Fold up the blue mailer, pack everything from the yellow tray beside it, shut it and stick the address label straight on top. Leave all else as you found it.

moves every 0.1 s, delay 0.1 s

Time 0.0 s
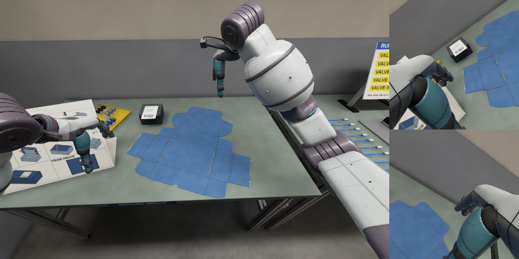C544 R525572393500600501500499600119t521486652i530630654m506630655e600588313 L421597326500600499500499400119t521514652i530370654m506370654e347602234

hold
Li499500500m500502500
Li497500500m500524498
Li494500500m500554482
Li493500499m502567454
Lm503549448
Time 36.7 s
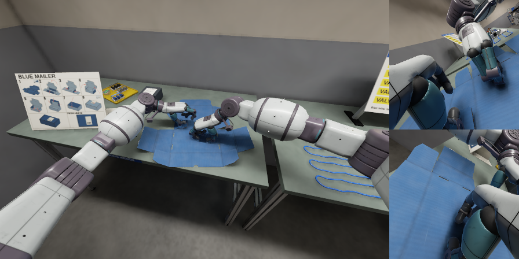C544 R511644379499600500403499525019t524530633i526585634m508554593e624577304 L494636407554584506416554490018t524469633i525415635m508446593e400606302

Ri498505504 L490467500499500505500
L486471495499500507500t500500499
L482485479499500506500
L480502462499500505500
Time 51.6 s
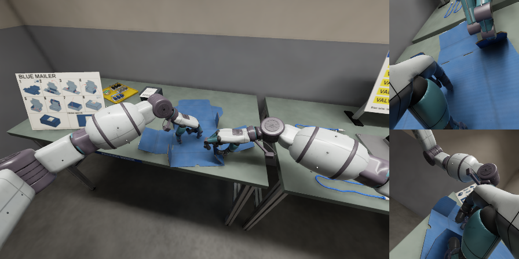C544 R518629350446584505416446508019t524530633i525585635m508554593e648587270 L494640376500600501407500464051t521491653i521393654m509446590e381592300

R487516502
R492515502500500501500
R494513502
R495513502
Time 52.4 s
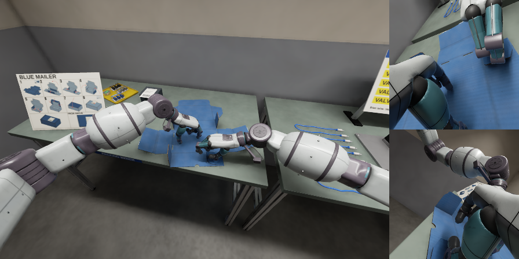C544 R511637350447584506416446508017t524532632i525585635m508554593e644591274 L494640377499600501407499464051t521491653i520394654m509446591e381592301

R510487503499500495500t500498501
R513486503499500491500e509472507
R514490502499500488500e508469510
R513495503498500487500e505472511
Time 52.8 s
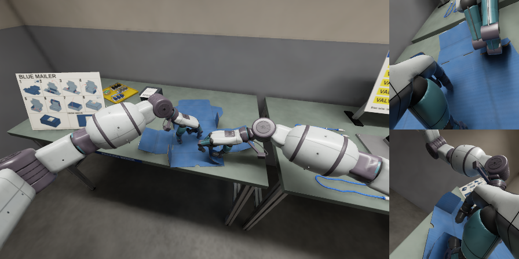C544 R516632350457590505410456509018t524531634i525585635m508554593e648580276 L494640377499600501407499464051t521491653i521394654m509446591e381592301

R508499502498500491500e502484507
R504500503
R501502502500499499500
hold
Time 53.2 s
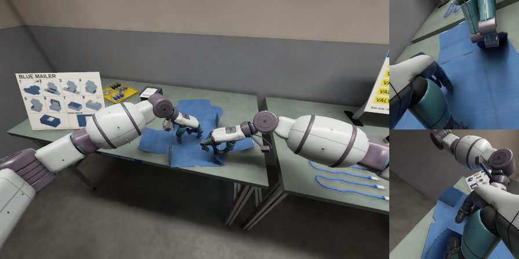C544 R520631350466594503406466509019t524531634i525585635m508554593e649576278 L494640376499600501407499464051t521491653i521393654m509446591e381592301

hold
R507500502499499493500
R515499500499498487500
R518500498499497486500
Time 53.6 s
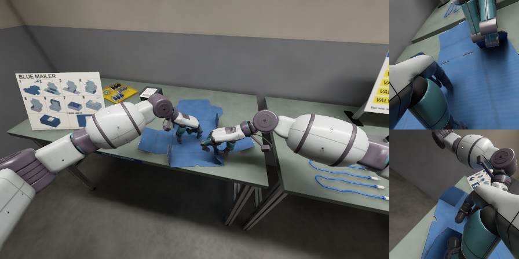C544 R522630350473596503404473508019t524531634i525585635m508554593e649572280 L494640376499600501407499464051t521491653i521394654m509446591e381592301

R518504494499495486500
R518506491499494487500
R516506492499494488500
R510505496499496492500
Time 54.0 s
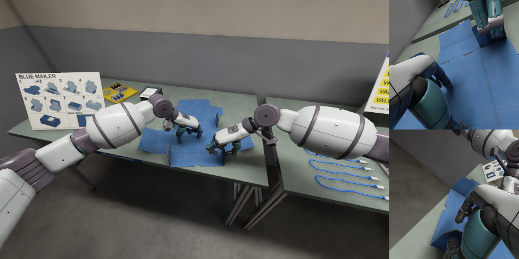C544 R531632346492600501400492501019t524531634i525585635m508554593e649567281 L494640376499600501407499464051t521491653i521394654m509446591e381592301

R503502500
hold
hold
hold
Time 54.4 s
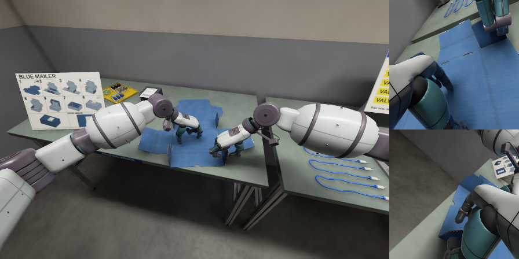C544 R533632345497600501400497499019t524531634i525585635m508554593e649567281 L494640376499600501407499464051t521491653i521394654m509446591e381592301

hold
R500502503
R500503504
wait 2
R500502503t500501500i500499500
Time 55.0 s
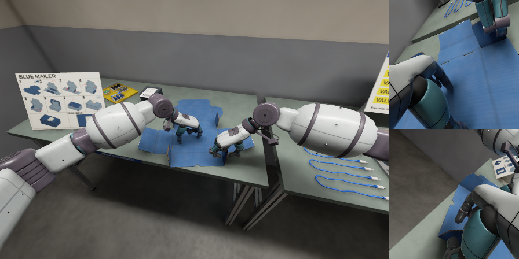C544 R533633345497600501400497498019t524531634i525585635m508554593e649567281 L494640376499600501407499464051t521491653i521394654m509446591e381592301

R501502503499499501500t500503499i500498499
Rt500508497i501492497m500500497e500497501
Rt500503500i500497500m500500501
R500501503t500503501i500496501m500500501
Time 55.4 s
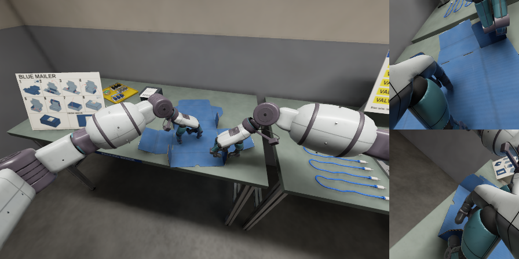C544 R533633345496600500400496498012t524535632i526581634m508554591e649567282 L494640376499600501407499464051t521491653i521394654m509446591e381592301

Ri500497502
hold
Rt500502500i501495500
Rt500503500i501495500
